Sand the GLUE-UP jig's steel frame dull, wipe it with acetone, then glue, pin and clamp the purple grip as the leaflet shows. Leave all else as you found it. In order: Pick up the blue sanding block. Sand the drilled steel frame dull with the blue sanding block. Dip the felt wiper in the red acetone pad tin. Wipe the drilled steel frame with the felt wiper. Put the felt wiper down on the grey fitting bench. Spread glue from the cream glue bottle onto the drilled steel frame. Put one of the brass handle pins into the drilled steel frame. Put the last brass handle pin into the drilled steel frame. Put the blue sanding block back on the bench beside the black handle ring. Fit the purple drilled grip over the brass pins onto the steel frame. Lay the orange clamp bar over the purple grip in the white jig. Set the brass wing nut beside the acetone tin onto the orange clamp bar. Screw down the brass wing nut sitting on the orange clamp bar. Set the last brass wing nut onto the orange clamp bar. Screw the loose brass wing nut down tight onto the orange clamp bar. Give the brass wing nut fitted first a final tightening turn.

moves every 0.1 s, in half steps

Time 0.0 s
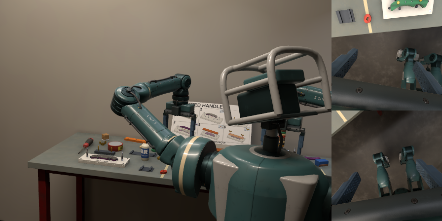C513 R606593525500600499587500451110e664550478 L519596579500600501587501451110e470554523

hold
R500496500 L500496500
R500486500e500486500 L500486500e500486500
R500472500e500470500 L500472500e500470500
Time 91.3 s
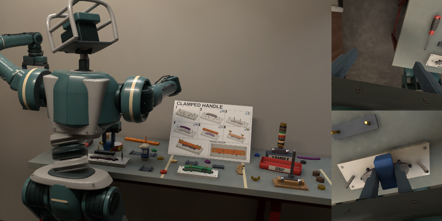C513 R440634628500600500598500481029e511554633 L337562675499600501598501479110e306520607

R514536461500498500500
R512530471500498500500
R507524482
R502518494
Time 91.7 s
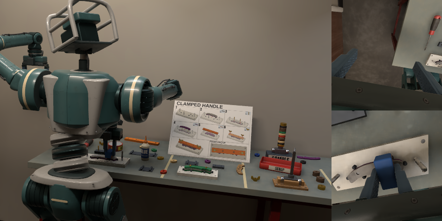C513 R442640622500600500598500482029e512559633 L337562675499600501598501479110e306520607

R500510500
hold
hold
R500506500
R500508500
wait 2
R465508508
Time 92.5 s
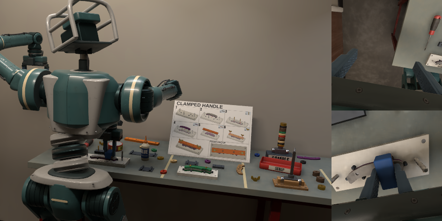C513 R442640622500600500598500482029e512559633 L337562675499600501598501479110e306520607

R443506511e443504523
R484506503500500500500e480500507
R543506493498500498500
R577506483498500500500
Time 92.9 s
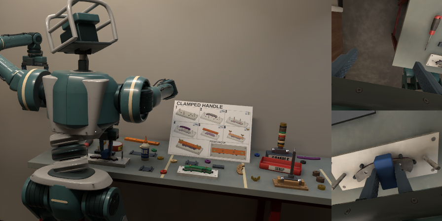C513 R439641623501600500598499482029e509559634 L337562675500600501598500479110e306520607

R573506480500500502500
R516506495500500502500
R457506511
R427506520
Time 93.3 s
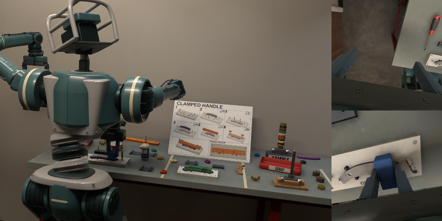C513 R446640621499600500598501482029e514559632 L337562675499600501598501479110e306520607

R429506516500500500500
R484506503500500498500
R545506491
R577506483
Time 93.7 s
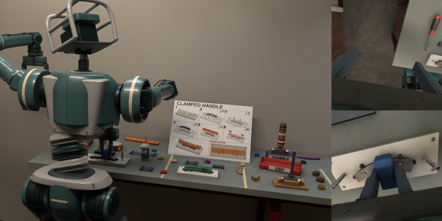C513 R440641623500600500598500482029e510559634 L337562675500600501598501479110e306520607

R571506482500500500500
R516506495500500502500e514494493
R457506511e459506522
R427506520e428514532
